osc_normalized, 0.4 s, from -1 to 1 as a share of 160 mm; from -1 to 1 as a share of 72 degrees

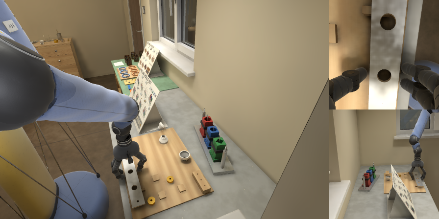R 480 -420 772, -1 -1 -100, -100 0 1, 60, tips 0 -42 177, 15 41 178, -15 41 178. Base. Camera 462 -1011 1471, 27 79 -54, 94 -34 -4

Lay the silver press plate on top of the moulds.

[0.000, 0.000, 0.000, 0.000, 0.000, 0.000, 0.43, 0.000, 0.037, 0.001, 0.000, -0.034, 0.000, 0.000, -0.035, 0.001, 0.000, 0.000, 0.000]
